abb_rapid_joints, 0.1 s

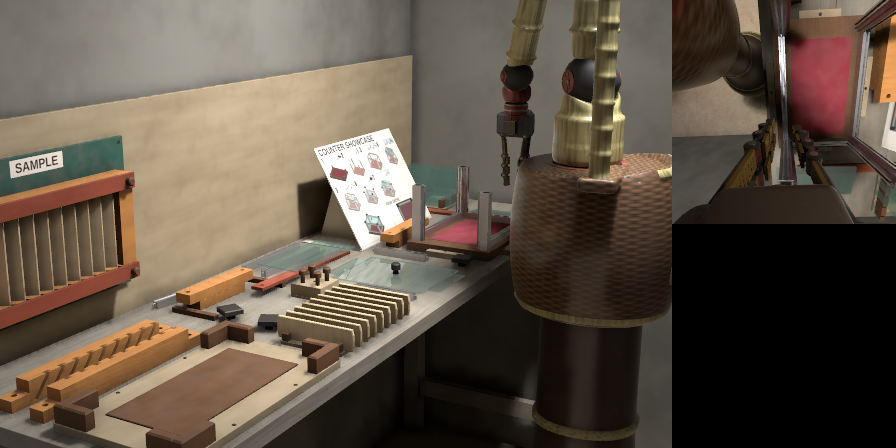R joints 49 0 46 114 -1 21 -132, 273 -281 1028, -1 0 -100, 99 -10 -1, 28. Torso joints 397. Base. Camera -363 2242 1556, 41 -88 -25, -91 -42 -1
MoveAbsJ [48.9,-0.2,45.6,114.3,-1.4,20.5,-131.6], vmax, fine, tool0;
g_MoveTo 28.0;
Set_torso [396.6];
Set_base [0.0,0.0,0.0];

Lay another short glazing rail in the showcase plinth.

MoveAbsJ [48.6,-4.1,42.1,116.1,-1.0,26.6,-131.8], vmax, fine, tool0;
